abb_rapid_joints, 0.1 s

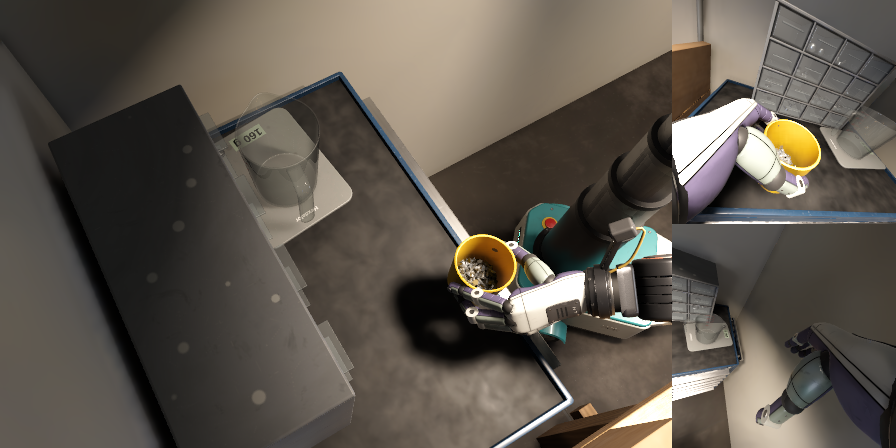R joints 138 5 -81 69 -84 103 -115, 443 85 1525, 0 0 -100, 100 0 0, 93, tips 15 -10 122, 21 103 119, 4 105 123, -13 105 119, -28 101 98. L joints -12 11 54 131 49 -69 49, 370 461 1081, 75 -43 -51, -50 -87 0, 71, tips 15 -1 123, 21 -88 123, 4 -85 123, -13 -83 120, -28 -81 106. Torso joints 513. Camera 480 755 1819, 11 -39 -92, -96 -27 -1
T_ROB_R: MoveAbsJ [138.3,5.5,-81.3,69.4,-83.7,102.5,-114.6], vmax, fine, tool0;
T_ROB_R: g_MoveTo 93.1;
T_ROB_R: Set_thumb [14.8,-9.7,122.0];
T_ROB_R: Set_index [21.3,103.4,119.1];
T_ROB_R: Set_middle [3.9,105.1,122.9];
T_ROB_R: Set_ring [-12.6,105.4,119.5];
T_ROB_R: Set_little [-28.4,101.5,98.4];
T_ROB_L: MoveAbsJ [-11.9,11.3,54.0,131.2,48.7,-68.8,48.9], vmax, fine, tool0;
T_ROB_L: g_MoveTo 70.8;
T_ROB_L: Set_thumb [15.4,-0.6,122.9];
T_ROB_L: Set_index [21.1,-88.1,122.9];
T_ROB_L: Set_middle [4.2,-84.8,123.2];
T_ROB_L: Set_ring [-12.6,-83.3,119.8];
T_ROB_L: Set_little [-27.8,-81.0,106.3];
Set_torso [512.8];

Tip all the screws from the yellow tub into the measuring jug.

T_ROB_L: MoveAbsJ [-12.4,12.1,53.8,131.4,48.9,-68.5,50.0], vmax, fine, tool0;
T_ROB_L: g_MoveTo 56.3;
T_ROB_L: Set_thumb [16.2,-27.9,119.7];
T_ROB_L: Set_index [20.9,-74.5,123.7];
T_ROB_L: Set_middle [4.7,-72.7,121.7];
T_ROB_L: Set_ring [-12.6,-80.0,119.7];
